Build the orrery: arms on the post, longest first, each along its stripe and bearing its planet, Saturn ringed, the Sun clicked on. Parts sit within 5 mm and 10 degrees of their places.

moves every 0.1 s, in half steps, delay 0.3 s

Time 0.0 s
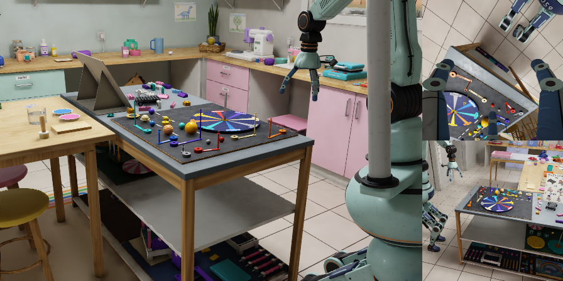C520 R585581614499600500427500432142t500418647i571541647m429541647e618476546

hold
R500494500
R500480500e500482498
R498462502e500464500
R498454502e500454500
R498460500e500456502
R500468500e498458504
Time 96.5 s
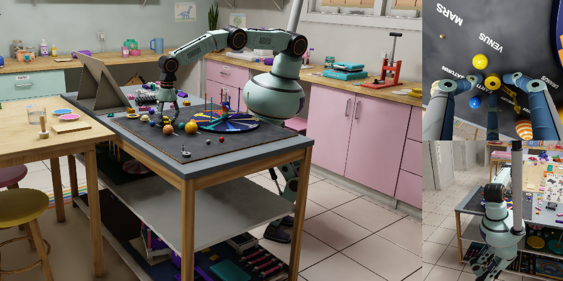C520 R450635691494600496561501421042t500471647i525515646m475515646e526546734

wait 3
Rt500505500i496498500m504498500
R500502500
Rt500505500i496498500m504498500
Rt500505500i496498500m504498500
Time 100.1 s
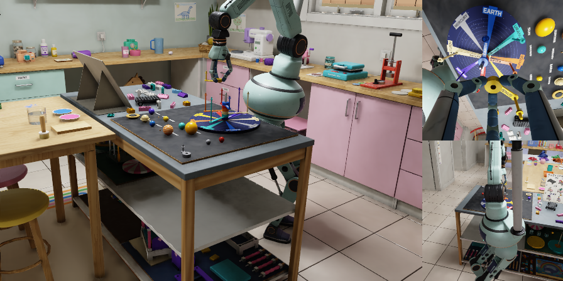C520 R512587701502600505402501521027t500480646i519511646m481511646e571480741

R504524500
R502510502
hold
R500500500
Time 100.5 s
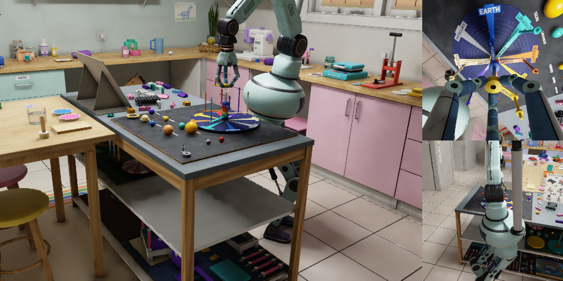C520 R519594702503600506409500542027t500480646i519511646m481511646e573480740

hold
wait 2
R498506498500504500500
R496516496500506500500
R496526496
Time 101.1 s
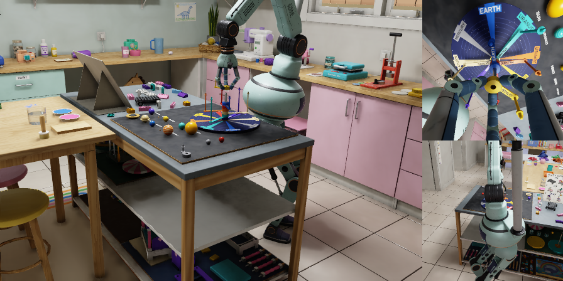C520 R519595702503600506409500542027t500480646i519511646m481511646e572480739

R498532498
R500536500
R500538500
R500538498
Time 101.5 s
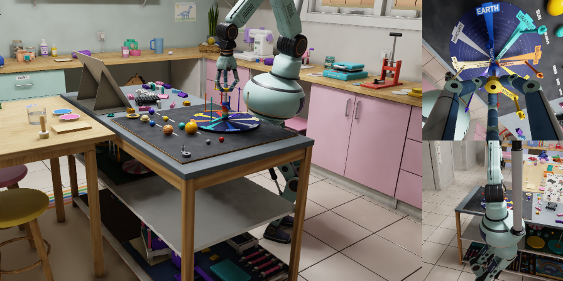C520 R518599701503600506410500544027t500480646i519511646m481511646e571482738

R500536498
R500524498
R500512498
R500504498
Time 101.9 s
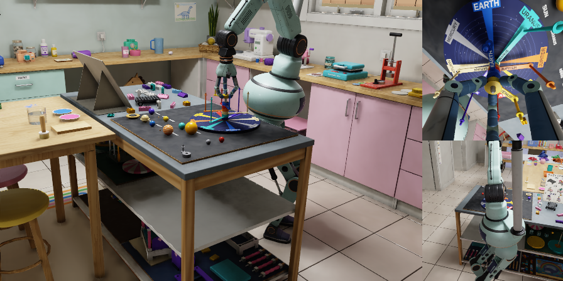C520 R518607701503600506410500544027t500480646i518512646m480511646e568485735

hold
hold
R500500498
hold
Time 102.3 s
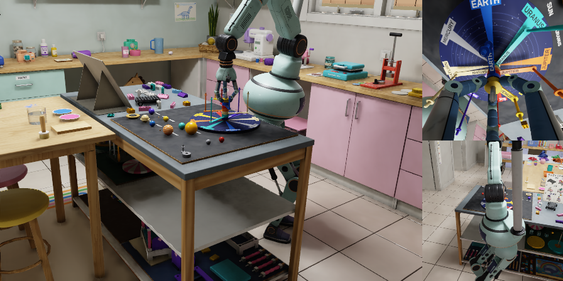C520 R518610701503600506410500544027t500480646i518512646m480511646e567487734

hold
Rt500505498i494496498m507496497
Rt500499500i499500500m501500500
Rt500498500i502501500m498501500
R500500498t500496500i504502500m497502500
Rt500493500i506503500m496503499
Rt500493500i505502500m495503499
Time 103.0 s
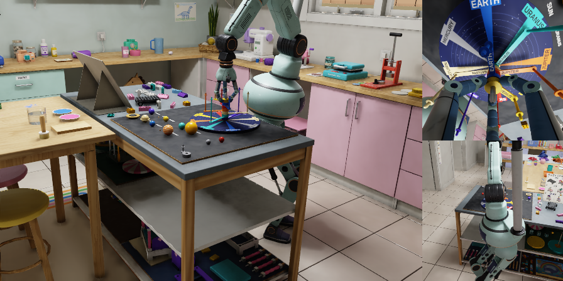C520 R518610701503600506410500544029t500479646i519512646m479512647e567487733

Rm498501500
hold
Ri501500501
hold
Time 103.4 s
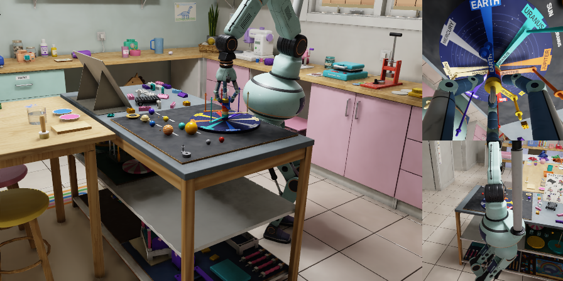C520 R518610701503600506410500544042t500471646i525515646m474515646e566487733

hold
R500482500
R500464500
R500446500
R502434494500498500500
R513432470498488500500
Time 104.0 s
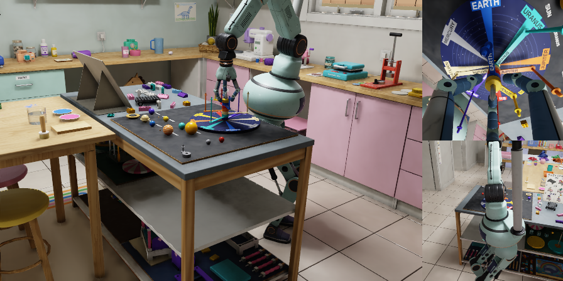C520 R518608701503600506410500544042t500471646i525515647m475515646e567486734

R523438443498478500500
R530448425498474500500
R532456417496470500500
R534460417496470500500
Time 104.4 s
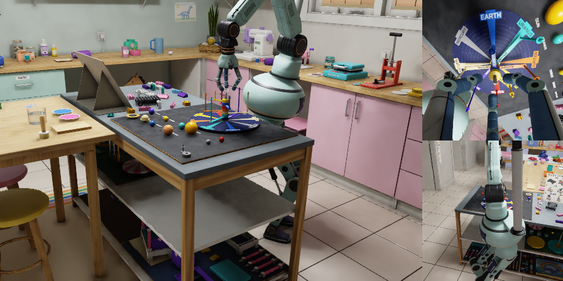C520 R521593695502600505407500537042t500471646i525515647m475515646e574481737

R534462415496470500500
R534464415496472500500
R534466417496472500500
R532470423496476500500
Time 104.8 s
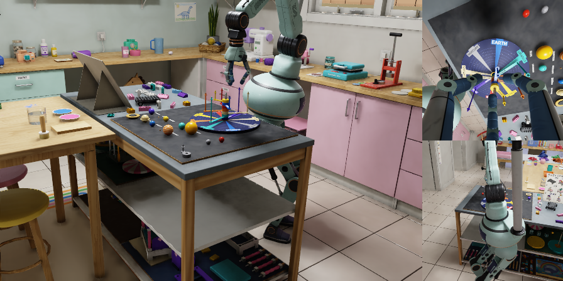C520 R528584679501600503402500518042t500471646i525515647m475515646e579481734

R528474431496480500500
R521480444498488500500
R515486458498494500500
R511492474
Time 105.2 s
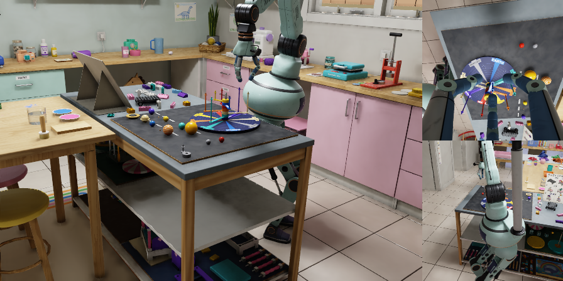C520 R535577661500600501400500498042t500471646i525515647m475515646e582484728

R504496486
R502498494
hold
hold
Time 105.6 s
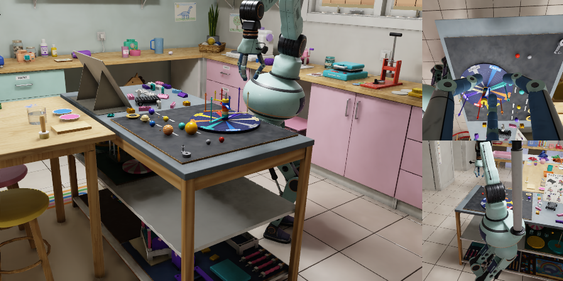C520 R538574653500600500400500494042t500471646i525515647m475515646e583487724

B501500499
B507498492
B518493479
B531488464
B543484451
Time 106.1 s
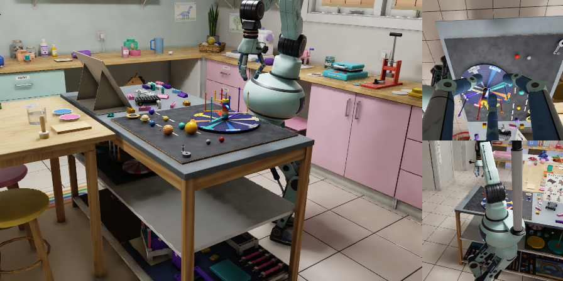C520 R538574653500600500400500494042t500471646i525515647m475515646e583488723

B551481440
B555479435
B558477431
B556478434
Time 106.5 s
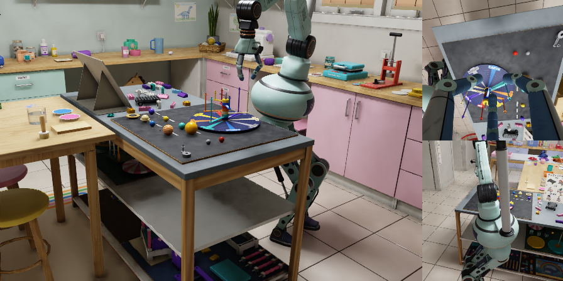C520 R535574652500600500400500506042t500471646i525515647m475515646e587488718

B553479437
B544483447
B534487458
B522492473
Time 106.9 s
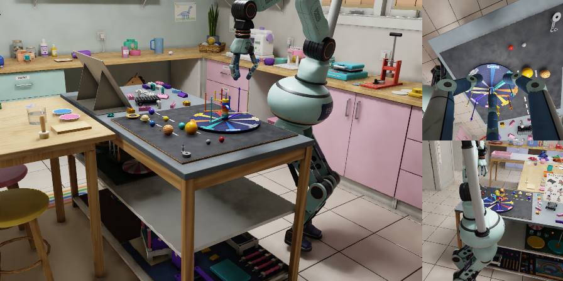C520 R530574652500600500403500526042t500471646i525515647m475515646e594488706

B511496487
B507500491
B515503482
B529504467
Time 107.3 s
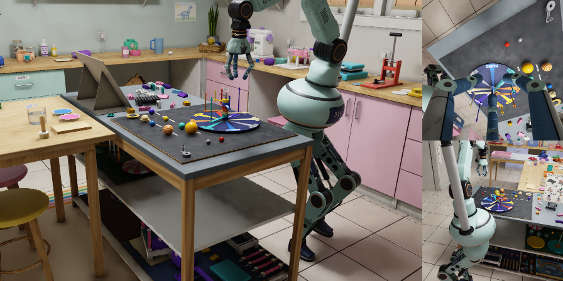C520 R527574652500600500407500537042t500471646i525515647m475515646e597488698

B543504452
B554504440
B559504433
B561504430
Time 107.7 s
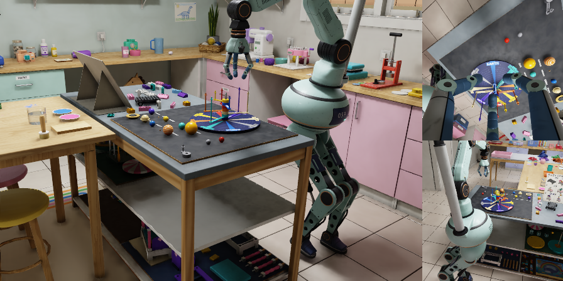C520 R527574657501600500410501543042t500471646i525515647m475515646e599488696

B561504431
B559503433
B550503442
B541503453
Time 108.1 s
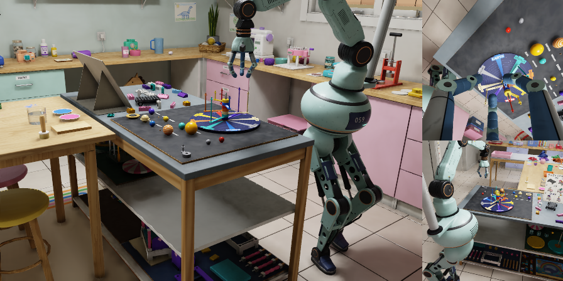C520 R532574665500600500421501561042t500471646i525515647m475515646e610488690

B528503467
B515502482
B508499490
B513495484
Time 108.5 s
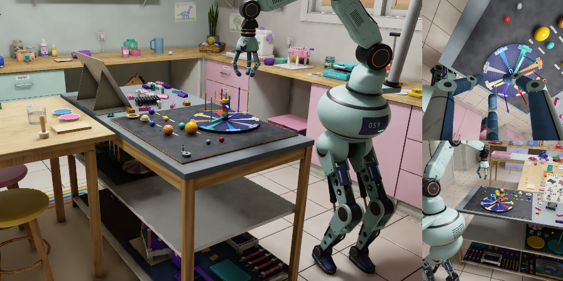C520 R537574670500600500431500573042t500471646i525515647m475515646e619488681

B527491467
B541487451
B551483440
B555481435
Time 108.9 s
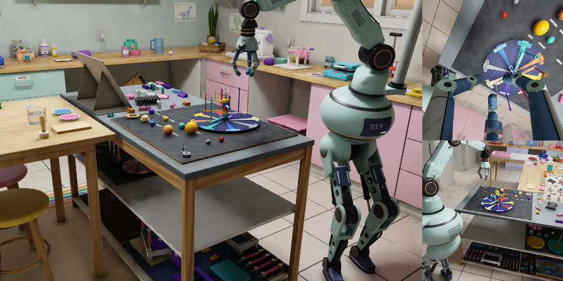C520 R536574673500600499435501576042t500471646i525515647m475515646e620488679

B554481436
B547484443
B538487454
B524492470
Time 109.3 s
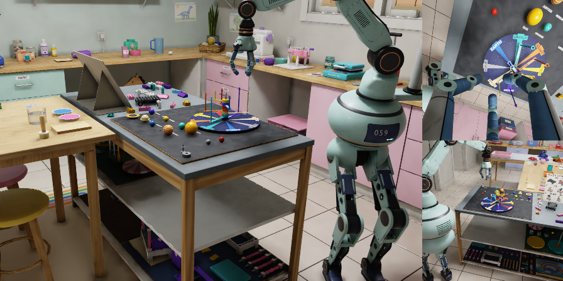C520 R534574676500600500452500588042t500471646i525515647m475515646e617488666

B511497487
B510498498
B522496501
B538493501
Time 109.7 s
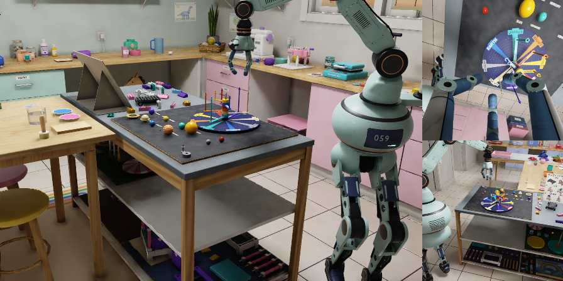C520 R533574678500600500461500592042t500471646i525515647m475515646e614488660

B549491500
B551491499
B546492499
B533494500
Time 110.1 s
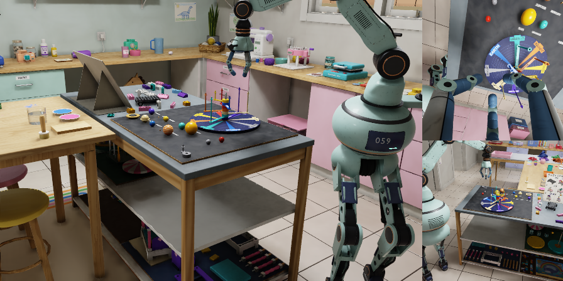C520 R531574667500600499461501592042t500471646i525515647m475515646e613488651

B516497500
B505496500
B506491500
B513483500
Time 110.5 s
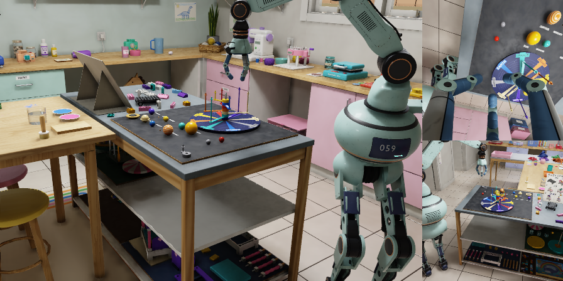C520 R527574649500600500461500592042t500471646i525515647m475515646e609488632

B520476500
B524470500
B526469500
B525471499
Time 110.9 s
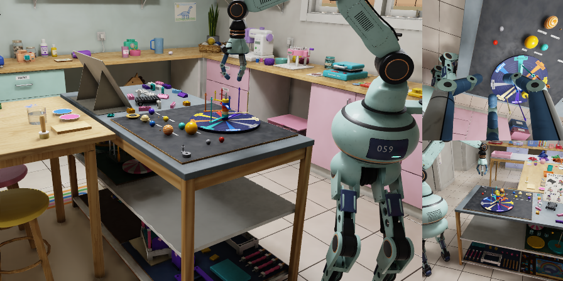C520 R523574646500600500461500592042t500471646i525515647m475515646e605488628

B521474499
B517480500
B510488500
hold
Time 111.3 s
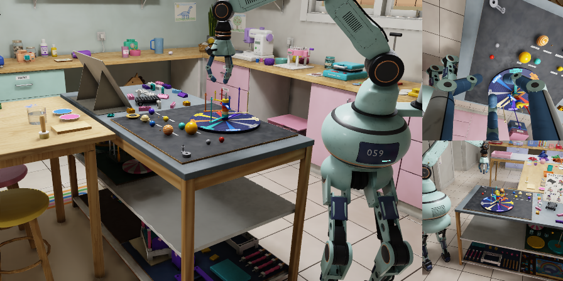C520 R509574635500600500461500592042t500471646i525515647m475515646e592488618

hold
hold
hold
hold
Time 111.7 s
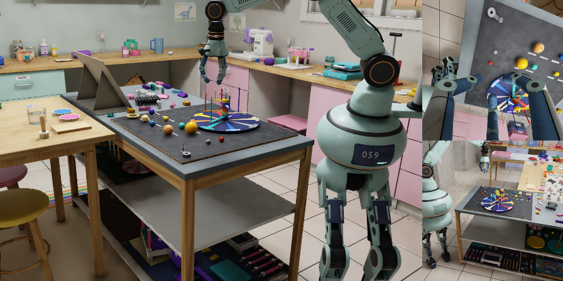C520 R504574632500600500461500592042t500471646i525515647m475515646e585488613

hold
hold
R492504488500498500500
R483512476500494500500
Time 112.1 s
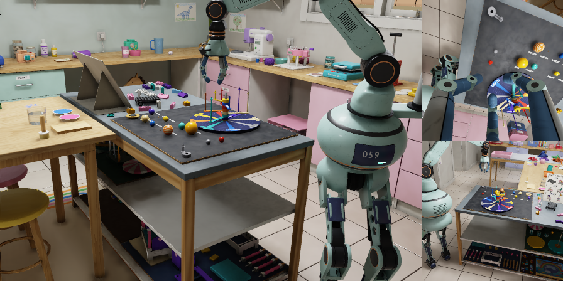C520 R505574632500600500461500592042t500471646i525515647m475515646e586488613

R473528463500490500500
R467542455500488500500
R461558447500486500500
R457568441500486502500
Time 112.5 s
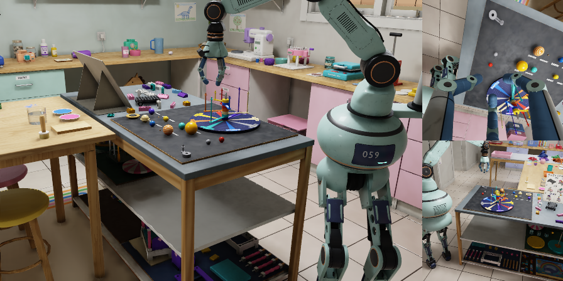C520 R502576628500600500458500591042t500471646i525515647m475515646e584489612

R457574439500486502500
R459574443500486500500
R459576445500486502500
R459580445498486502500
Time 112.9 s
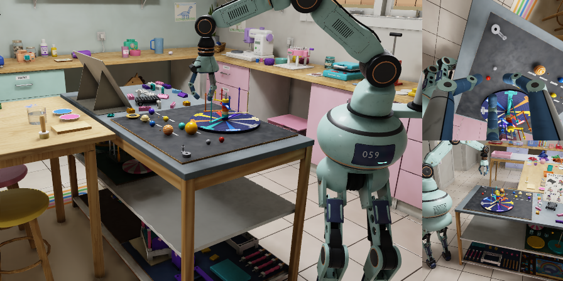C520 R494589617500600500450500586042t500471646i525515647m475515646e577498608

R463580447498486502500
R465582451500488502500
R469578457500490502500
R475572465500490500500
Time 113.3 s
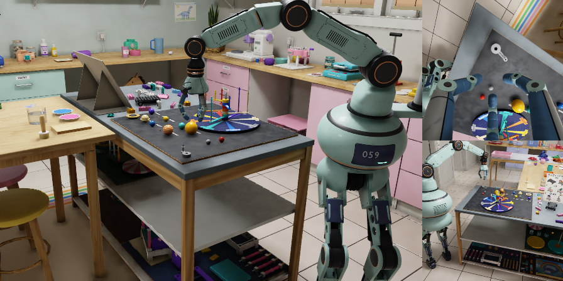C520 R485606604500600500441500580042t500471646i525515647m475515646e567512603

R483558476
R490544486
R496528494
R498514498
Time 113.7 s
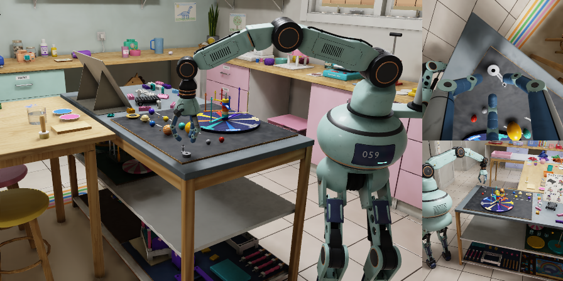C520 R479622596501600500435500576042t500471646i525515647m475515646e561529599

hold
R500502500
hold
hold
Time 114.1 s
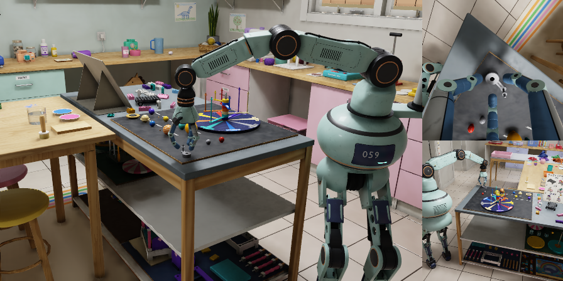C520 R478628595500600500435500576042t500471646i525515647m475515646e559535599

hold
R500508500
R502518502
R504526502
R504528502
R502526502
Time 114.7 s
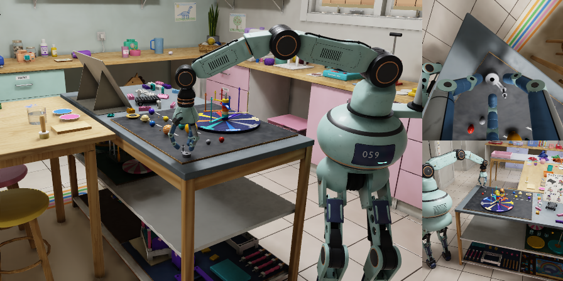C520 R478628595500600500435500576042t500471646i525515647m475515646e559536599

R500522502
R500514500
R500508500
hold
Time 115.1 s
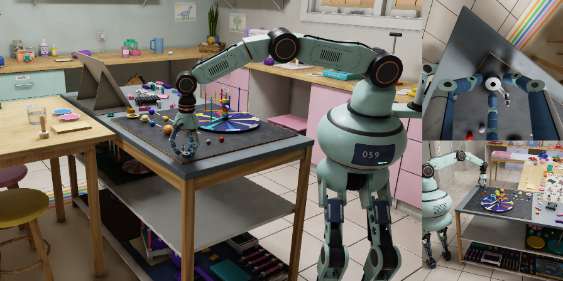C520 R479635595500600500435500576042t500471646i525515647m475515646e558539599

R500502500
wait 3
R500500500t500504500i496497500m504498500
hold
Ri495497500m504498500
R500498500t500504500i495497500m504498500
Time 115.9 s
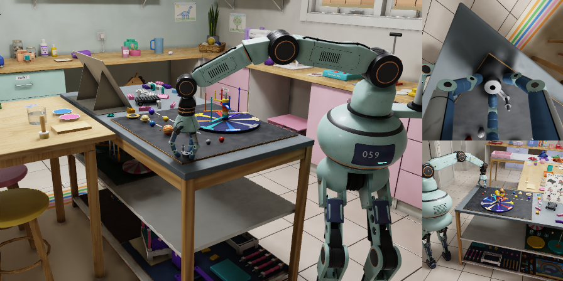C520 R479636595500600500435500576042t500471646i525515647m475515646e558539599

Rt500504501i495497500m504498500
R500500500i495497500m504497500
Rt500499500i499499499m501499500
Rt500504498i494497497m506497497
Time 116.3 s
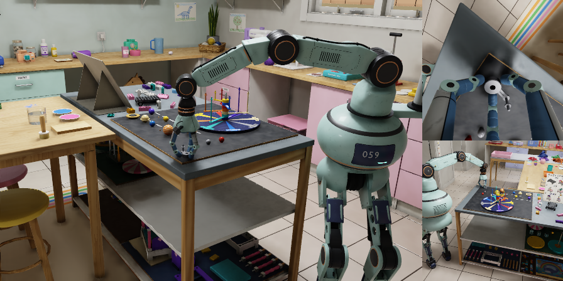C520 R479636595500600500435500576033t500475646i521512647m479512647e558539599

R500498500t500509496i489494494m511494495
R500488500t500512495i486492493m514492493
R502476502500502502500
R506464514500510502500
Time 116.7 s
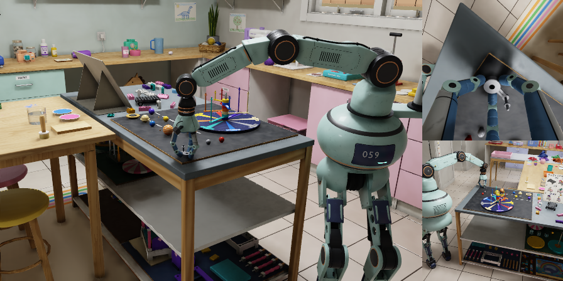C520 R479636595500600500435500576028t500477646i518510646m481511646e558539599

R511456532500522500500
R519448556500538500500
R528446575500550500500
R532448583500558500500
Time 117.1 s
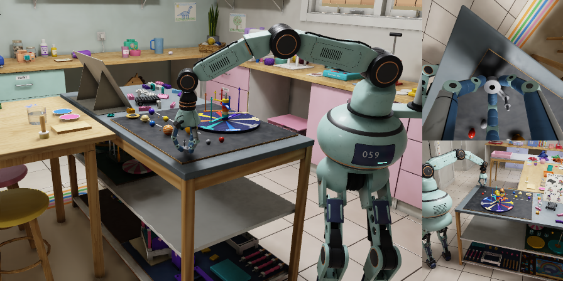C520 R479630597499600500439499579027t500478646i518510646m481511646e559534599

R534452587500562498500
R534456591500562498500
R534458591500562500500
R534460591500564500500
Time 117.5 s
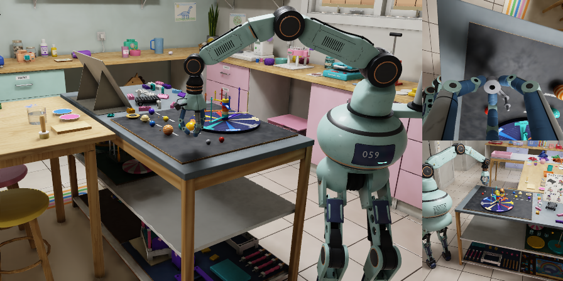C520 R485619613499600500473500596027t500478646i518510646m481511646e563520606

R534462589502564498500
R532466589502562498500
R534466591502562500500
R534468591500564500500
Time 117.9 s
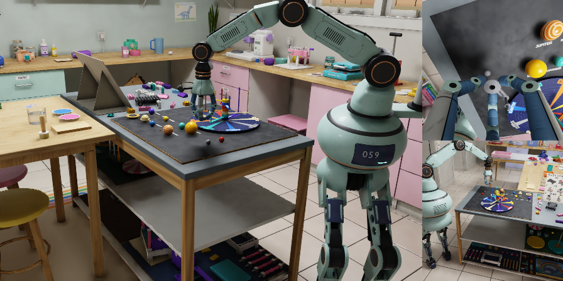C520 R493610633499600499521501598027t500478646i518510646m481511646e569510615

R534468593500566498500
R534470595502564498500
R534472593502564498500
R536474593500566500500
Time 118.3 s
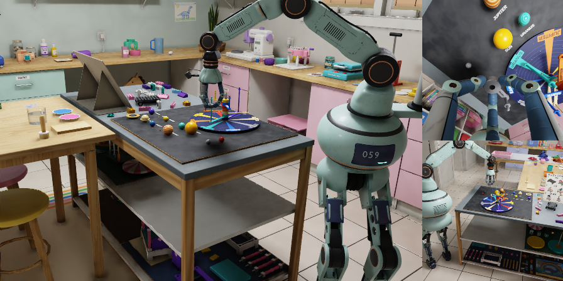C520 R500603653499600499564501577027t500478646i518510646m481511646e573503625

R536474595500566500500
R536478595502566498500
R534482595502566498500
R532488585502560498500
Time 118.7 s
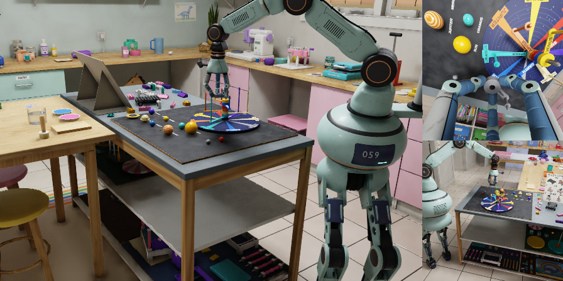C520 R509596676500600499595500531027t500478646i518510646m481511646e579501638

R528494579502554500500
R523504561500534500500
R517512542500516500500
R507512522
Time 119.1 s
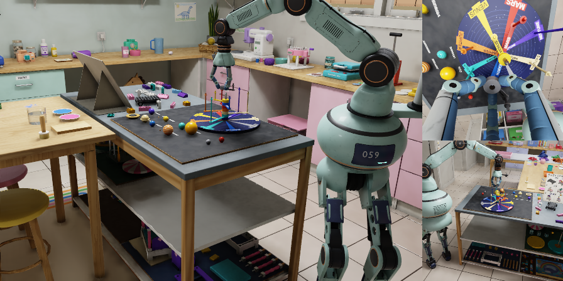C520 R515593693501600500600499490027t500478646i518510646m481511646e581502646

R502512508
hold
hold
hold
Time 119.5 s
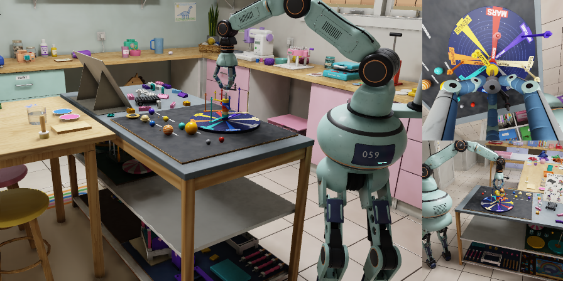C520 R518596702501600499598499479027t500478646i518510646m481511646e582505652

Ri488492494
R500500500
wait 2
R500506502
R498514504
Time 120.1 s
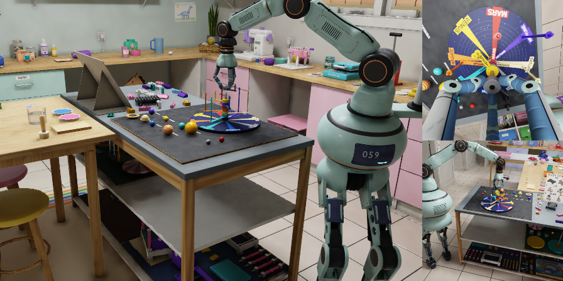C520 R518596702501600500598499479027t500478646i518510646m481511646e582505652

R498524502
R498534500
R500540500
R500538500
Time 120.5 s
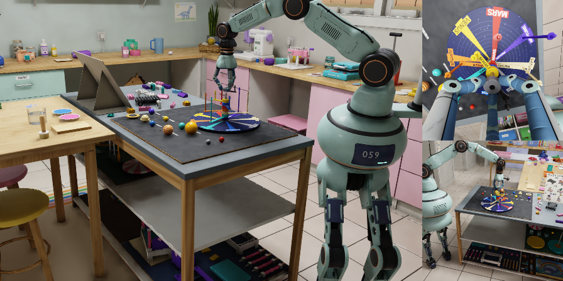C520 R518598702501600500598499479027t500478646i518510646m481511646e582506652

R500528500
R500516500
hold
hold
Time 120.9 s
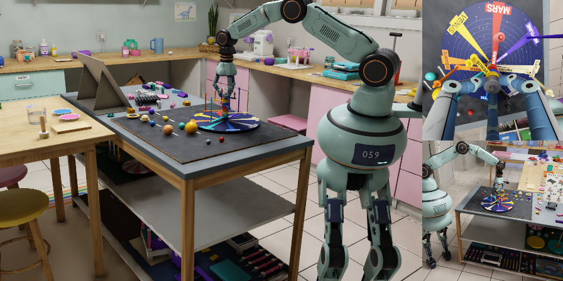C520 R518606702501600500598499479027t500478646i519510646m482511646e580509653

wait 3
Rt500505498i493496497m506496497
Rt500501500i499500500m501500500
Rt500498500i502501500m498501500
R500502500t500496500i503502500m496502500
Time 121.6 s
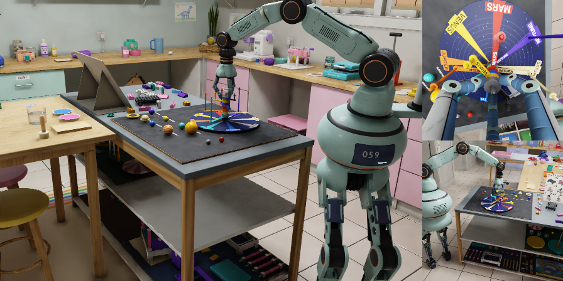C520 R518607702501600500598499479027t500478646i519510646m482511646e580510653

Rt500494500i506503500m494503500
Rt500494500i505504500
Rt500497500
Ri501501500
